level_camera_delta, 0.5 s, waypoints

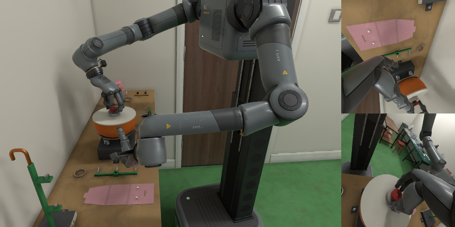R -230 372 806, -1 100 -1, 87 0 -50, 41, tips 16 18 123, 26 75 125, 6 75 124, -13 40 66. L -166 428 628, -54 -10 84, 1 -99 -11, 96, tips 17 13 122, 29 -106 123, 6 -107 124, -18 -107 121. Base. Camera 579, 0 44 90, 100 0 0

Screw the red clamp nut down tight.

R501498500501441499501t500500500i500500500m500500500r500500500 L500500500500500500500t500501499i500500500m500500500r500500500
